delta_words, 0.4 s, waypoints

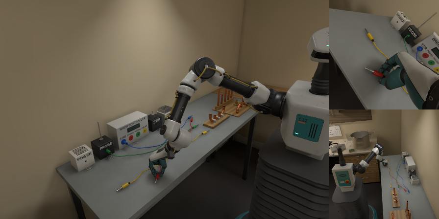R -59 646 738, -4 100 -5, -96 -2 29, 8, tips 15 32 125, 24 56 126, 6 54 125, -10 40 64, -21 39 58. Base. Camera 661, -2 40 92, 100 4 0

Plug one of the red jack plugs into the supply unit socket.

R left 3 up 25 away 8 cw 5 tipleft 2 close 8t501518494i498490496m499492496r500500496l501500497 B500500500
